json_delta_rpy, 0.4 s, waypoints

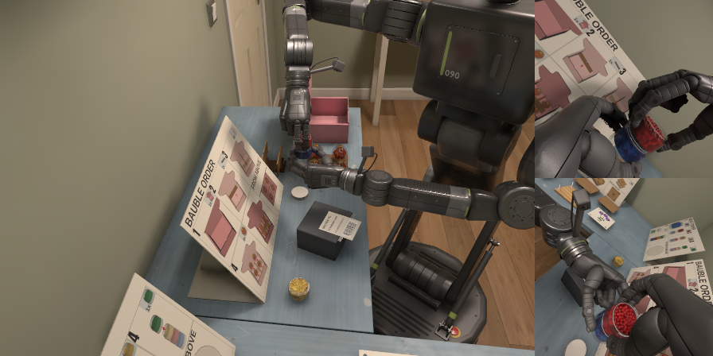R 359 -279 229, -1 -1 -100, 79 61 -1, 44, tips 16 17 124, 24 76 125, 7 76 125, -10 42 56, -22 41 51. L 363 -276 189, -38 -92 -1, -92 38 0, 46, tips 15 -14 124, 23 -74 126, 6 -74 125, -10 -38 58, -22 -42 51. Base. Camera 999 294 829, -50 -58 -64, -71 70 -7

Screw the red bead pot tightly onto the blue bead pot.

{"right": {"position": {"x": 0.8, "y": -0.8, "z": -0.3}, "rotation": {"roll": 0.0, "pitch": -0.3, "yaw": -39.4}, "grip": 0.31, "thumb": {"thumb_x": 2.7, "thumb_y": 31.9, "thumb_z": -9.0}, "index": {"index_x": -2.0, "index_y": -16.7, "index_z": -4.0}, "middle": {"middle_x": -0.4, "middle_y": -16.5, "middle_z": -4.9}, "ring": {"ring_x": -0.5, "ring_y": -0.5, "ring_z": 0.4}, "little": {"little_x": 0.7, "little_y": -0.8, "little_z": 0.8}}, "left": {"position": {"x": 0.1, "y": 0.6, "z": 0.2}, "rotation": {"roll": 0.0, "pitch": -0.1, "yaw": 0.1}, "grip": 0.32, "thumb": {"thumb_x": 1.9, "thumb_y": -27.8, "thumb_z": -6.1}, "index": {"index_x": -0.7, "index_y": 13.9, "index_z": -3.0}, "middle": {"middle_x": -0.3, "middle_y": 14.0, "middle_z": -4.7}, "ring": {"ring_x": -0.2, "ring_y": 0.1, "ring_z": 0.1}, "little": {"little_x": 0.5, "little_y": 0.6, "little_z": 0.1}}, "base": {"forward": 0.0, "left": 0.2, "turn_left": 0.0}}
